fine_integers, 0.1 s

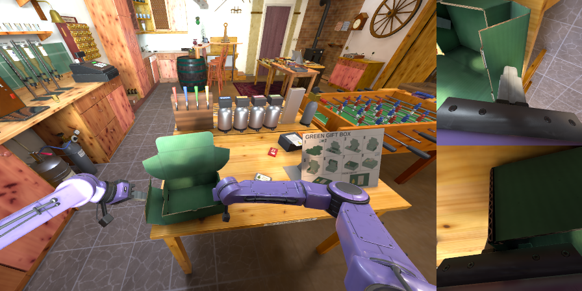R 513 -106 35, 50 1 -87, -1 100 1, 13. L 509 212 120, 29 -52 -80, 17 85 -49, 0. Base. Camera 135 -16 640, 77 -15 -63, -19 -98 0
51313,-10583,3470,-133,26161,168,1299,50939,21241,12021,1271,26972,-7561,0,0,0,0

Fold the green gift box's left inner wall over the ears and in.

51329,-10417,3561,-125,26125,134,9,51065,16657,12196,1217,26934,-7801,4000,10,0,1
